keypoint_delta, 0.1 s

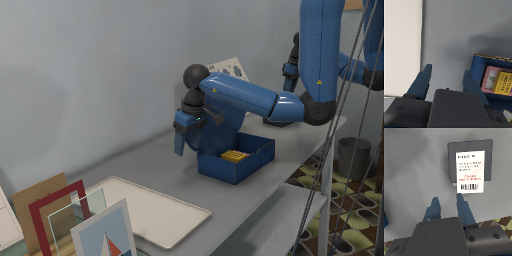R 379 364 1414, -20 96 18, 68 0 73, 34. L -45 395 959, -20 96 18, 68 0 73, 62. Base. Camera 535, -3 33 94, 100 8 0

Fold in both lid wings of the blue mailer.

R501498495500500502500499502 L501499496500500501500501501 B470521505
